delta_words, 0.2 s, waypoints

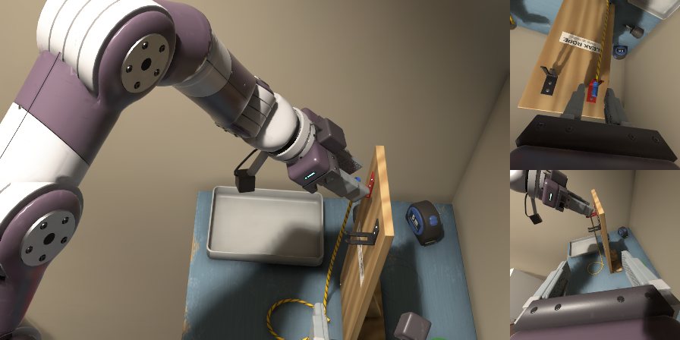R 155 719 362, 5 50 86, 99 6 -10, 94. L 167 732 588, 71 70 8, -11 0 99, 37. Camera 1058, 3 77 63, 100 -4 0

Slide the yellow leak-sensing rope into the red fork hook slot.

R right 0 tipaway 0 L left 25 up 11 near 3
